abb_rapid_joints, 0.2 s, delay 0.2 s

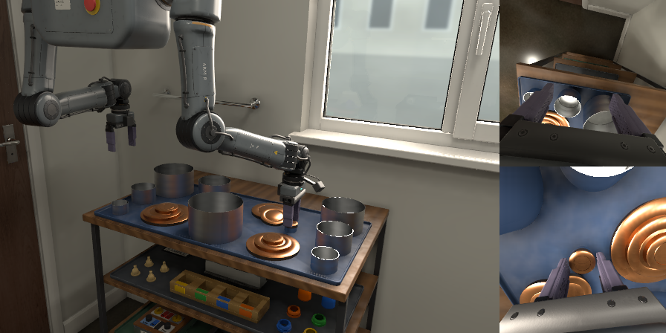R joints -9 2 26 84 -22 -76 -94, 327 -403 42, 0 0 -100, -100 0 0, 46. L joints -20 -4 8 119 -5 -98 -93, 311 276 190, 0 0 -100, 100 0 0, 94. Torso joints 703. Base. Camera -792 -811 576, 85 43 -29, 46 -89 3
T_ROB_R: MoveAbsJ [-9.0,2.0,26.1,83.7,-22.0,-75.6,-94.3], vmax, fine, tool0;
T_ROB_R: g_MoveTo 46.3;
T_ROB_L: MoveAbsJ [-20.2,-3.6,7.7,118.8,-5.2,-98.4,-93.2], vmax, fine, tool0;
T_ROB_L: g_MoveTo 94.0;
Set_torso [702.6];
Set_base [0.0,0.0,0.0];

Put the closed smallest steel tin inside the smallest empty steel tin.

T_ROB_R: MoveAbsJ [-9.2,1.3,27.0,85.6,-22.8,-77.2,-94.3], vmax, fine, tool0;
T_ROB_R: g_MoveTo 39.1;
